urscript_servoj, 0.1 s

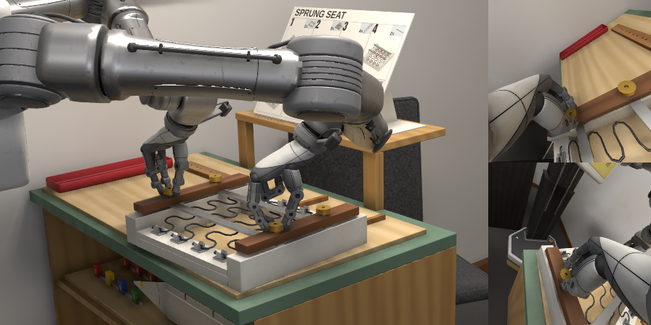R joints 70 56 -88 83 -53 75 70, 531 -183 109, 0 0 -100, -75 67 0, 15, tips 16 34 134, 26 69 135, 6 61 134, -11 46 60. L joints 93 35 -104 119 96 -95 -159, 501 135 108, 0 0 -100, 21 -98 0, 18, tips 16 -32 134, 26 -66 135, 7 -67 135, -11 -47 60. Torso joints 750. Base. Camera -288 -1266 592, 55 79 -26, 81 -58 -5
servoj([1.2262, 0.9707, -1.5321, 1.4502, -0.9256, 1.3031, 1.2251]) # right
rq_move(218) # right
set_thumb([0.016, 0.034, 0.134]) # right
set_index([0.026, 0.069, 0.135]) # right
set_middle([0.006, 0.061, 0.134]) # right
set_ring([-0.011, 0.046, 0.060]) # right
servoj([1.6208, 0.6167, -1.8198, 2.0691, 1.6787, -1.6503, -2.7758]) # left
rq_move(211) # left
set_thumb([0.016, -0.032, 0.134]) # left
set_index([0.026, -0.066, 0.135]) # left
set_middle([0.007, -0.067, 0.135]) # left
set_ring([-0.011, -0.047, 0.060]) # left
set_torso([0.750])
set_base([0.000, 0.000, 0.0000])

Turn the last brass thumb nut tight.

servoj([1.2244, 0.9767, -1.5330, 1.4573, -0.9274, 1.3012, 1.2297]) # right
rq_move(216) # right
set_index([0.026, 0.070, 0.135]) # right
set_middle([0.006, 0.062, 0.134]) # right
servoj([1.6210, 0.6167, -1.8192, 2.0716, 1.6786, -1.6489, -2.7735]) # left
rq_move(209) # left
set_middle([0.007, -0.068, 0.135]) # left
set_ring([-0.011, -0.046, 0.060]) # left
